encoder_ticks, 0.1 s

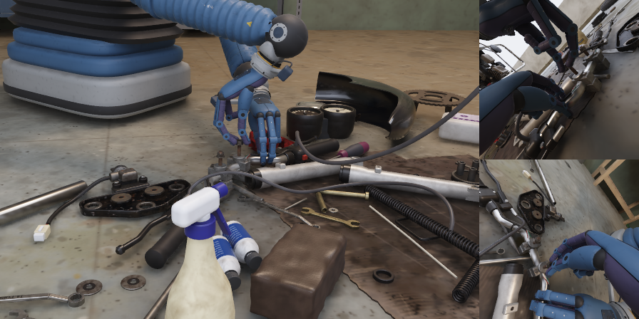R joints 50 -2 2 54 -19 -110 150, 756 -285 97, 5 3 -100, -88 -47 -6, 10, tips 14 28 144, 23 55 142, 7 51 142, -9 33 63. L joints 49 -4 -55 43 -5 0 27, 780 -218 33, 33 -30 -90, -66 60 -44, 19, tips 14 -26 145, 23 -60 143, 7 -59 142, -9 -36 58. Torso joints 75. Camera 1291 -1135 442, -50 79 -37, 84 54 3
2613,2026,2067,2657,1836,795,3755,10,14,28,144,23,55,142,7,51,142,-9,33,63,2608,2007,1424,2538,1990,2046,2353,19,14,-26,145,23,-60,143,7,-59,142,-9,-36,58,75

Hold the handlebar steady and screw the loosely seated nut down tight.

2613,2027,2066,2659,1836,795,3752,0,15,31,144,23,53,141,7,51,142,-9,33,63,2609,2007,1423,2538,1991,2045,2354,4,17,-53,142,21,-44,136,6,-45,136,-9,-35,58,74
